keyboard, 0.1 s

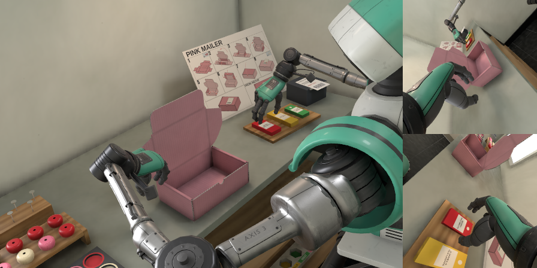R 168 739 1373, -13 98 15, -78 -1 -62, 73, tips 15 3 124, 24 90 126, 6 91 125, -10 41 66, -21 39 60. L -184 641 874, -16 92 37, -67 17 -73, 36, tips 15 -21 124, 24 -72 125, 6 -73 125, -10 -40 66, -21 -39 59. Base. Camera 808, -5 50 86, 100 9 0

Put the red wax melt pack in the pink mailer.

R> d1 f10 x1
